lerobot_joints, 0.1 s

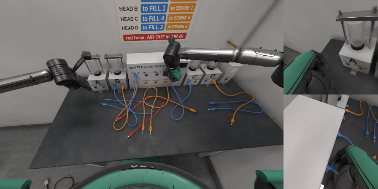R joints 97 36 -105 92 -112 83 -21, 568 -157 955, 35 32 -88, 2 -94 -34, 1, tips 17 35 105, 18 57 107, 7 46 62, -10 43 56, -22 42 51. L joints 86 74 -93 128 42 -84 119, 460 292 979, 22 -16 -96, -58 -82 0, 14, tips 17 -27 107, 17 -67 108, 6 -44 74, -10 -40 66, -21 -39 59. Torso joints 301. Base. Head 0 47. Camera 106 -1 1352, 63 0 -78, 0 -100 0
{"right_j1.pos": 97.4, "right_j2.pos": 35.6, "right_j3.pos": -105.2, "right_j4.pos": 92.4, "right_j5.pos": -112.2, "right_j6.pos": 83.3, "right_j7.pos": -20.8, "right_grip.pos": 1, "right_thumb_x.pos": 17.0, "right_thumb_y.pos": 35.4, "right_thumb_z.pos": 105.1, "right_index_x.pos": 18.4, "right_index_y.pos": 57.3, "right_index_z.pos": 107.4, "right_middle_x.pos": 6.7, "right_middle_y.pos": 45.6, "right_middle_z.pos": 62.1, "right_ring_x.pos": -10.3, "right_ring_y.pos": 43.4, "right_ring_z.pos": 55.7, "right_little_x.pos": -22.5, "right_little_y.pos": 42.4, "right_little_z.pos": 50.8, "left_j1.pos": 85.6, "left_j2.pos": 74.4, "left_j3.pos": -92.5, "left_j4.pos": 128.3, "left_j5.pos": 42.1, "left_j6.pos": -84.4, "left_j7.pos": 118.8, "left_grip.pos": 14, "left_thumb_x.pos": 16.8, "left_thumb_y.pos": -26.9, "left_thumb_z.pos": 106.6, "left_index_x.pos": 17.2, "left_index_y.pos": -67.1, "left_index_z.pos": 107.5, "left_middle_x.pos": 6.3, "left_middle_y.pos": -43.7, "left_middle_z.pos": 73.9, "left_ring_x.pos": -10.0, "left_ring_y.pos": -40.4, "left_ring_z.pos": 65.9, "left_little_x.pos": -21.0, "left_little_y.pos": -39.4, "left_little_z.pos": 59.3, "t1.pos": 301.4, "forward.pos": 0.0, "left.pos": 0.0, "turn_left.pos": 0.0, "pan.pos": 0.1, "tilt.pos": 47.0}

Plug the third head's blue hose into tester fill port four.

{"right_j1.pos": 97.1, "right_j2.pos": 34.5, "right_j3.pos": -105.0, "right_j4.pos": 90.1, "right_j5.pos": -112.1, "right_j6.pos": 82.8, "right_j7.pos": -21.8, "right_grip.pos": 0, "right_thumb_x.pos": 22.6, "right_thumb_y.pos": 56.3, "right_thumb_z.pos": 91.8, "right_index_x.pos": 23.3, "right_index_y.pos": 36.7, "right_index_z.pos": 92.7, "right_middle_x.pos": 6.7, "right_middle_y.pos": 45.1, "right_middle_z.pos": 61.4, "right_ring_x.pos": -10.8, "right_ring_y.pos": 43.7, "right_ring_z.pos": 55.1, "right_little_x.pos": -22.0, "right_little_y.pos": 42.3, "right_little_z.pos": 50.8, "left_j1.pos": 85.5, "left_j2.pos": 74.2, "left_j3.pos": -92.5, "left_j4.pos": 127.9, "left_j5.pos": 42.1, "left_j6.pos": -84.1, "left_j7.pos": 118.7, "left_grip.pos": 14, "left_thumb_x.pos": 16.8, "left_thumb_y.pos": -26.2, "left_thumb_z.pos": 106.2, "left_index_x.pos": 17.3, "left_index_y.pos": -67.2, "left_index_z.pos": 107.2, "left_middle_x.pos": 6.3, "left_middle_y.pos": -43.8, "left_middle_z.pos": 73.6, "left_ring_x.pos": -10.0, "left_ring_y.pos": -40.4, "left_ring_z.pos": 65.7, "left_little_x.pos": -20.7, "left_little_y.pos": -39.4, "left_little_z.pos": 59.2, "t1.pos": 301.5, "forward.pos": 0.0, "left.pos": 0.0, "turn_left.pos": 0.0, "pan.pos": 0.1, "tilt.pos": 47.0}
